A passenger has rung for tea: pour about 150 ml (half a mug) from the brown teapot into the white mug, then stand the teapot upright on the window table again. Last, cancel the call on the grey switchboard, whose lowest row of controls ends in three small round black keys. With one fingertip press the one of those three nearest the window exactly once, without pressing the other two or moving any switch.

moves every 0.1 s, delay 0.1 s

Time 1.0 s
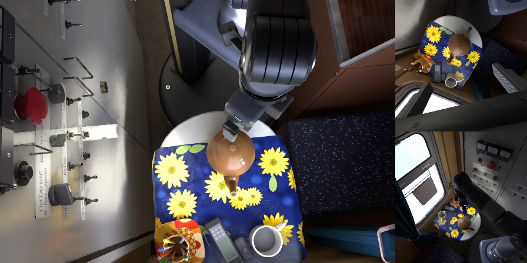C577 R522649293500600500565500576110e531597376

hold
R500502500
R500507500e500508500
R500514500e500516500
R500521500e500520500
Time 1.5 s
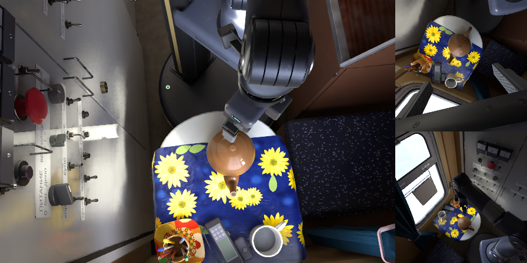C577 R522652293500600500565500576110e531601376

R500525500e500520500
R500525500e500521501
R500521500e500521500
R500518500e500520500
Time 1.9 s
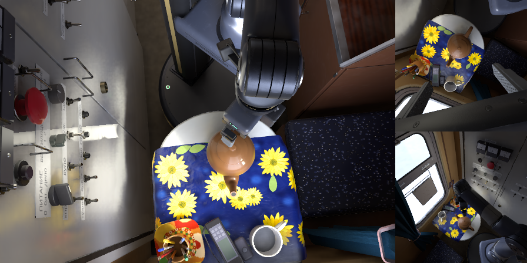C577 R522663293500600500565500576110e531610376

R500520501e500520500
R500519501e500520500
R500520500e500520500
R500520500e500520500
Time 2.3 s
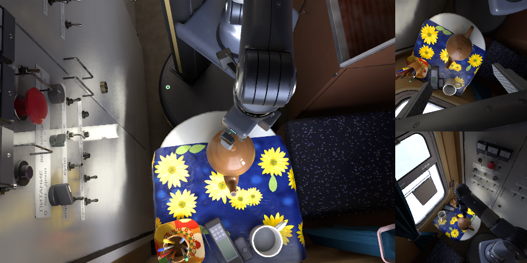C577 R522672293500600500565500576110e531619376

R500518500e500519500
R500516500e500520500
R500510500e500517499
hold
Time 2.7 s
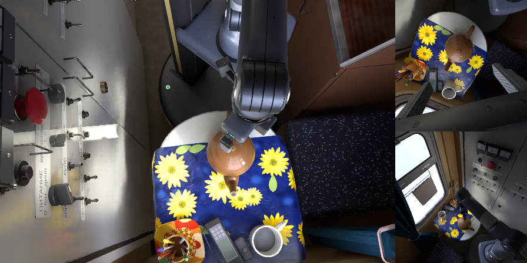C577 R522679293500600500565500576110e531627376

hold
hold
hold
hold
R501503501500506499460
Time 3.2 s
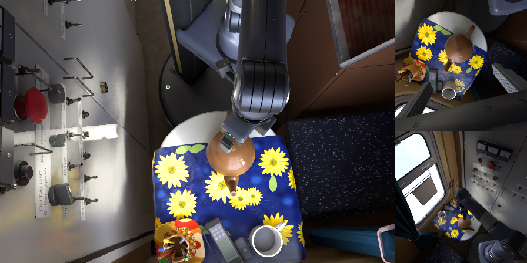C577 R522678293500600500565500576110e531627376

R501506503501513498460
R500511506502522496460
R500515507502529495460
R501517508503535494462
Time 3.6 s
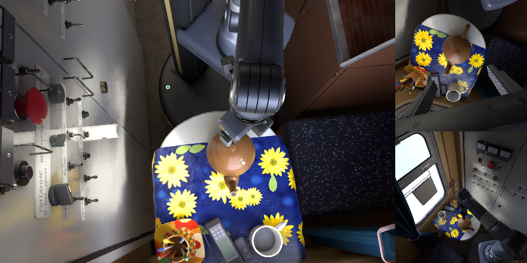C577 R522682295504600502582495558083e531627377

R501517508503537493500
R501517507503537493500
R501518508503538493500
R501517507503538493500
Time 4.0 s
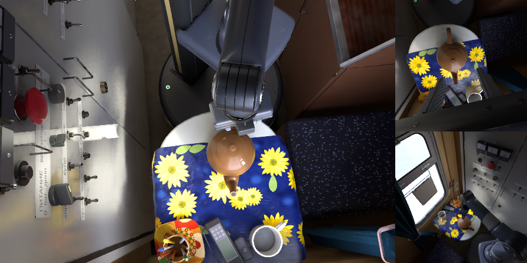C577 R522690298515599501599485505050e532627380

R501517507503539493500
R501517507503538494500
R500517507503537494500
R500518507503538493500
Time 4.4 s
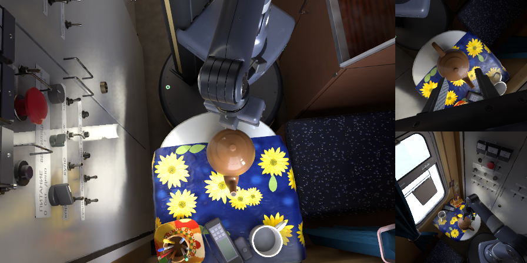C577 R523698301524597493583476449050e533627385

R500517506503537493500
R499517506503537493500
R499518506503538493500
R499518506504539493500
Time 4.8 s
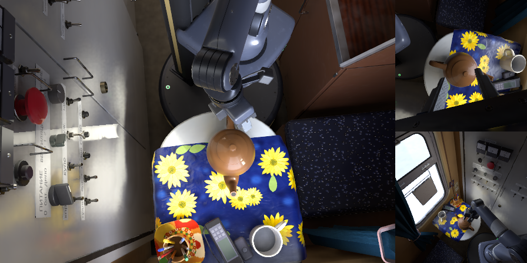C577 R523706304527595483538473412050e535627391

R499517506504537494500
R498517507503537494500
R498517507503538494500
R498518507503539493500
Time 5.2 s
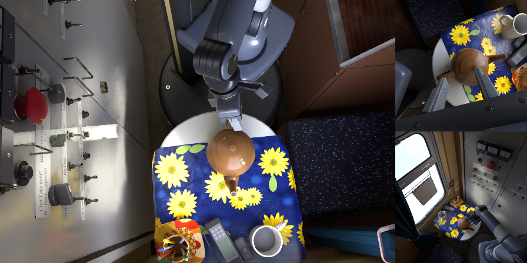C577 R522714307524593473481477405050e538628396

R498518506503537493500
R497517507503537494500
R497517507503538494500
R498518508503538493500
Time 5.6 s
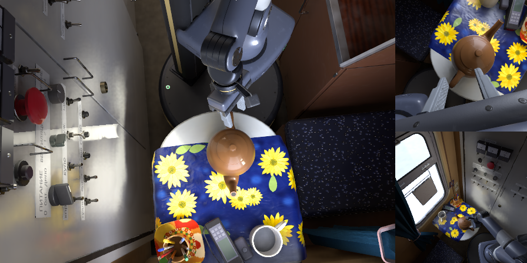C577 R521722310515593466430485430050e539629401

R498518508503538493500
R498517507503536494500
R498515506503532494500
R498511505502524496500
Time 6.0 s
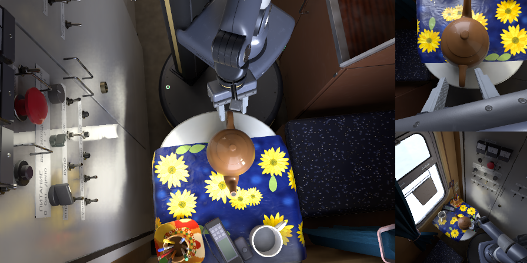C577 R520729314504593464402496479050e538629402

R499508504502517497500
R499504502501509498500
hold
R500500500
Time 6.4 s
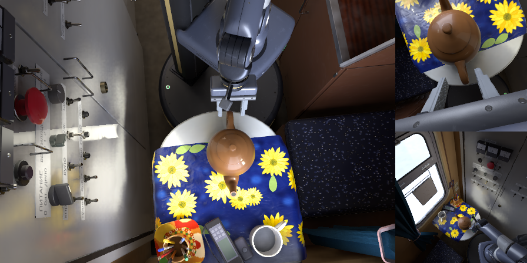C577 R519732315500594466400500500050e537629402

hold
R500501500
R500506499
R501514499
R502524499
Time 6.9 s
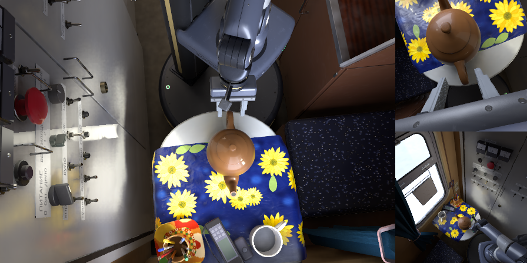C577 R519735315500594466400500500050e536628399

R502532498500501500500
R501535496
R500532494
R500527493
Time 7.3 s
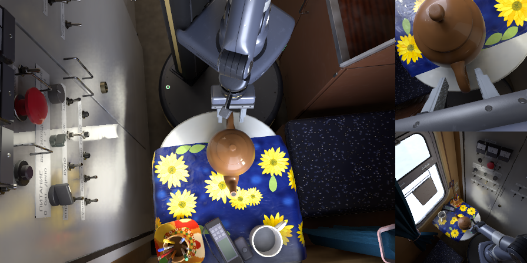C577 R520750313500594466400500500050e532627382

R500522493
R500517494
R500512496
R500506498
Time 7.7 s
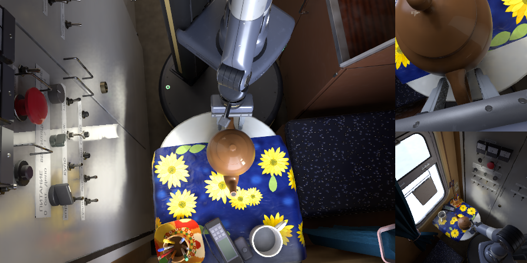C577 R520758310500594466400500500050e529628369

hold
hold
R500499500500500500460
R500499500500500500460
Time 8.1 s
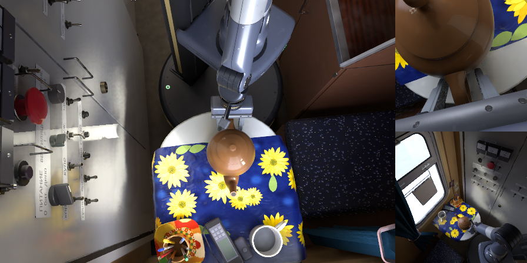C577 R520758310500594466400500500049e529628368

R500500500500500500460
R500500500500500500460
hold
hold
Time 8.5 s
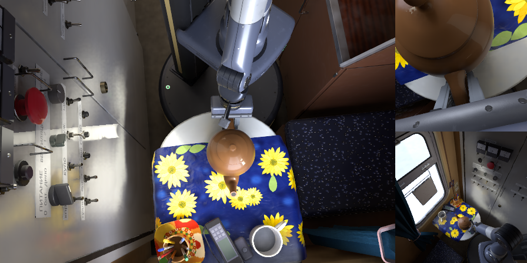C577 R520758311500594466400500500017e529628368

hold
hold
hold
R500496499
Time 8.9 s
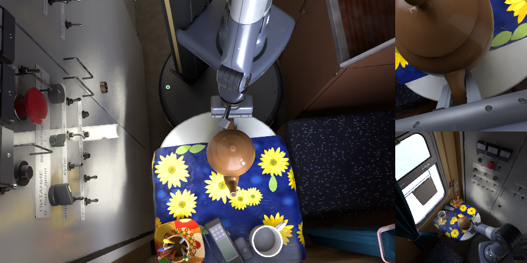C577 R520758311500594466400500500017e529628368

R500492499
R501485499
R501480498
R501480498
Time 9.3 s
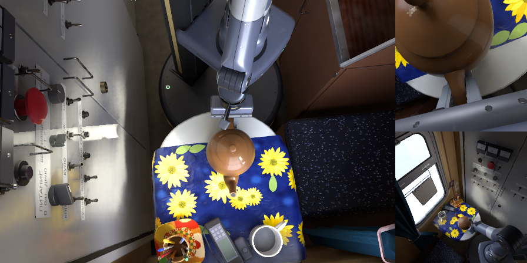C577 R520754311500595469400500500017e530627373

R501482499
R501487499
hold
hold
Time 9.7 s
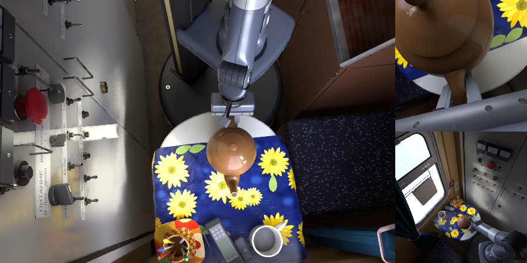C577 R520750311500595469400500500017e531627378

hold
R500496499495500500500
hold
R501493497496499500500
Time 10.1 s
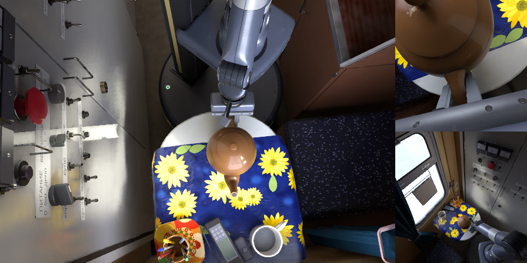C577 R520750311500595468400500500017e531627379

R501487491496497500500
R501478483497493501500
R500471475500489501500
R500468469503487501500
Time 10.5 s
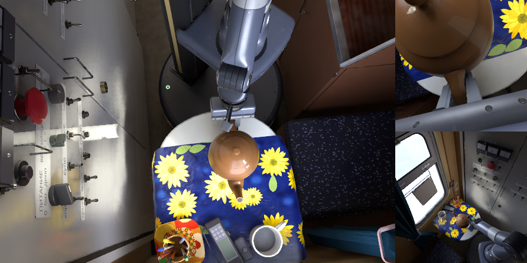C577 R520742304503596471401500489017e531627379

R499471468505487501500
R499472468507488502500
R500475469507488503500
R500479473504490502500
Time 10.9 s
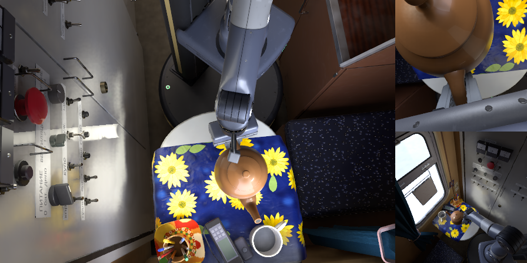C577 R520732291503599487405499469017e530628368

R500485480502493501500
R500490488500496500500
hold
hold
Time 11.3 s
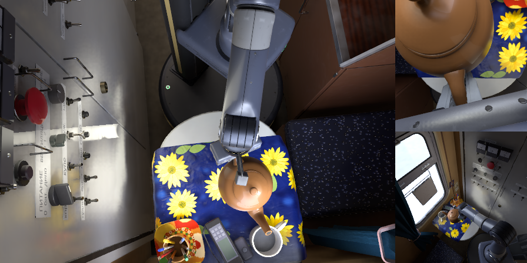C577 R519729285502600493407500463017e529629362

hold
R501499499500500501500
R501501498504500503500
R503500497509500504500
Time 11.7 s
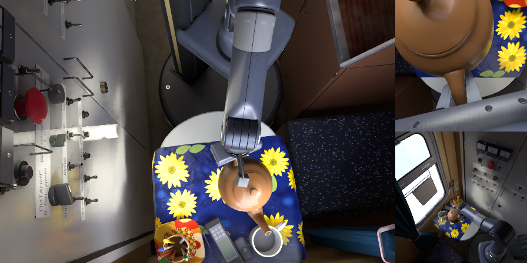C577 R520730285499600498407498463017e529630359

R503496496512500505500
R504487493513500505500
R504479492513500505500
R503479492509500504500
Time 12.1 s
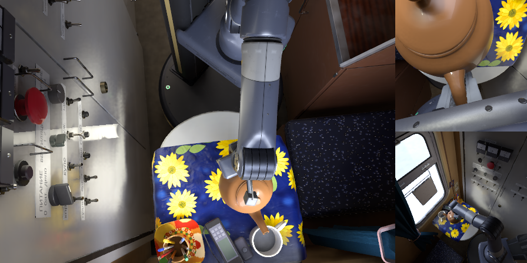C577 R521726282489597523407498462017e531634346

R502483494506500503500
R502488497502500501500
R501494499
hold
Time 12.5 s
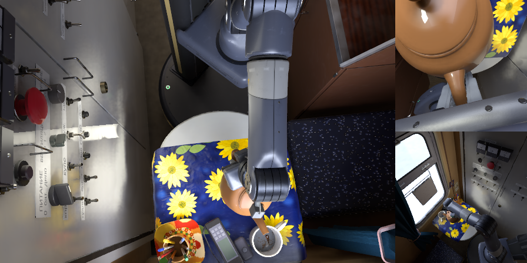C577 R521722281486594530407498462017e531636342

hold
hold
hold
hold
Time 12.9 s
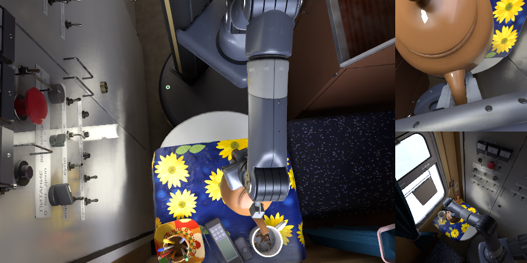C577 R521722281486594530407498462017e531636342

hold
hold
hold
hold
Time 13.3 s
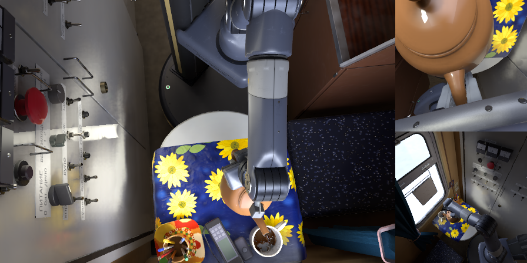C577 R521722281486594530407498462017e531636342

hold
hold
hold
hold
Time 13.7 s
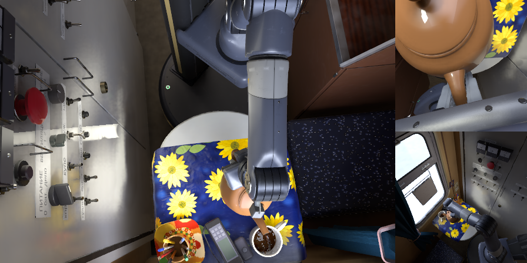C577 R521722281486594530407498462017e531636342

hold
hold
hold
hold
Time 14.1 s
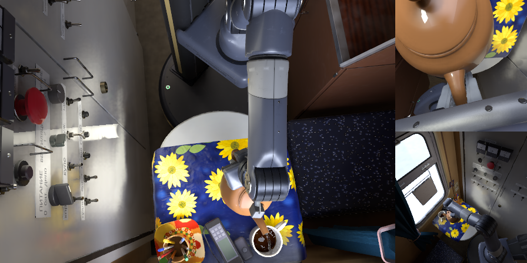C577 R521722281486594530407498462017e531636342

hold
hold
hold
hold
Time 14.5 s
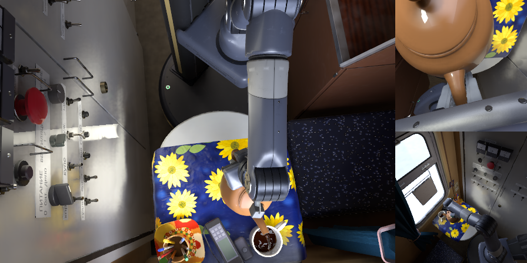C577 R521722281486594530407498462017e531636342

hold
hold
hold
hold
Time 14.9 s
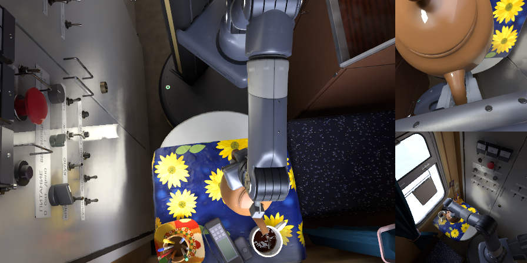C577 R521722281486594530407498462017e531636342

hold
hold
hold
hold
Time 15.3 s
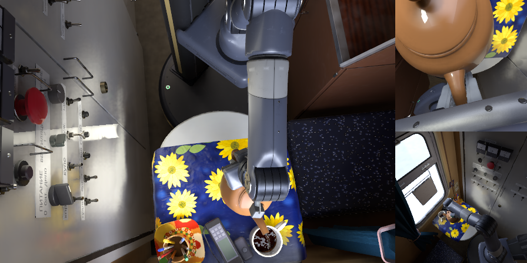C577 R521722281486594530407498462017e531636342

hold
hold
hold
hold
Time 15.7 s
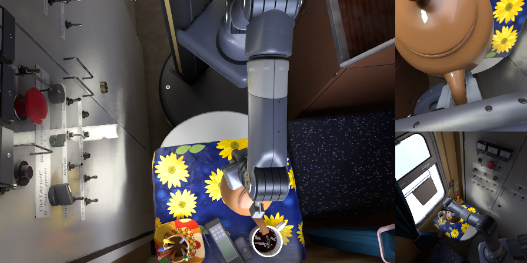C577 R521722281486594530407498462017e531636342

hold
hold
hold
hold
